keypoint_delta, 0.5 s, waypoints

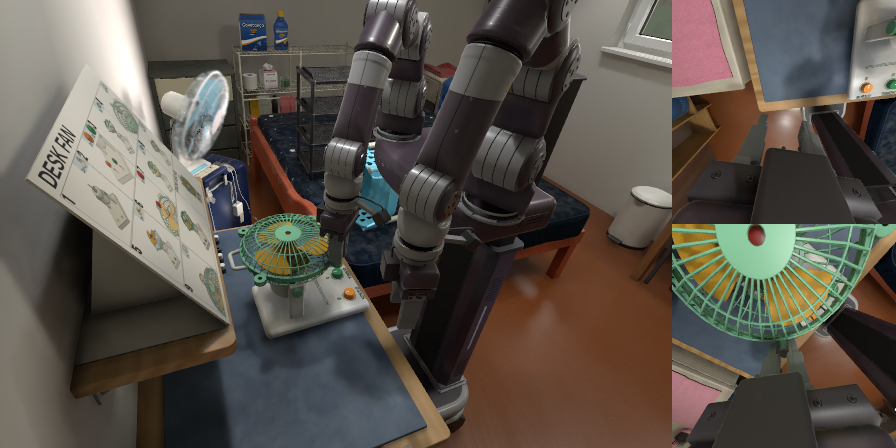R 33 517 610, 0 100 0, 38 0 93, 14. L 138 470 422, 1 100 1, -7 0 100, 45. Base. Camera 754, 3 58 81, 100 -6 0

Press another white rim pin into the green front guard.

R501507500504500513494500488 L500500500 B500500500
